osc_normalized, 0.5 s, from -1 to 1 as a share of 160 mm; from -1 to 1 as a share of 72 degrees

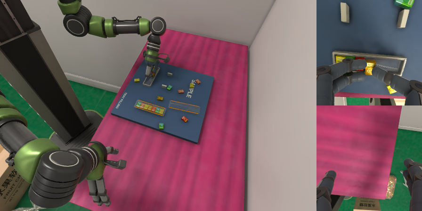R 646 -95 149, 15 7 -99, 58 -81 3, 126, tips 0 -75 146, 12 74 147, -12 74 147. L 389 387 40, -1 0 -100, 34 -94 0, 8, tips 0 13 129, 12 -13 131, -12 -13 131. Base. Camera 833 -123 716, -35 46 -82, 76 65 4

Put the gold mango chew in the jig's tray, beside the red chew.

[0.000, 0.000, 0.000, 0.000, 0.000, 0.000, -1.00, 0.000, 0.000, 0.000, 0.000, 0.000, 0.000, 0.000, 0.000, 0.000, -0.004, 0.013, -0.024, 0.000, 0.000, 0.000, 1.00, 0.000, 0.006, 0.004, 0.000, -0.006, 0.001, 0.000, 0.000, 0.000, 0.000, 0.000, 0.000]
